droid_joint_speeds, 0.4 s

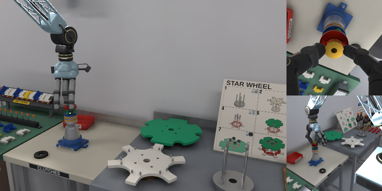R joints -26 29 -28 110 19 45 142, 671 39 220, 0 0 -100, -91 -42 0, 29, tips 0 -28 175, 30 95 176, 0 25 178, -30 96 176. Torso joints 537. Base. Camera -260 -703 595, 88 37 -29, 39 -92 1

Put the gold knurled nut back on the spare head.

[-0.18, 0.05, -0.24, 0.01, 0.17, 0.04, 0.78, 0.81, 0.000, -0.024, 0.007, 0.000, 0.000, 0.000, 0.000, 0.039, 0.014, 0.000, 0.000, 0.000, -0.001, 0.000, 0.000, 0.000]
